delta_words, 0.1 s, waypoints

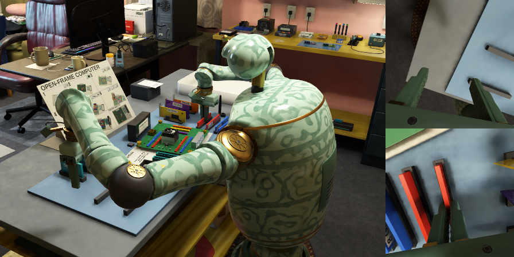R 64 736 1615, 1 100 0, -88 1 47, 5. L -286 592 908, 0 100 0, 32 0 95, 63. Base. Camera 1595, 1 44 90, 100 -2 0

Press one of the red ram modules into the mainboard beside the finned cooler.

R left 1 up 20 tipaway 0 close 4 L up 1 tipaway 0 B499500500
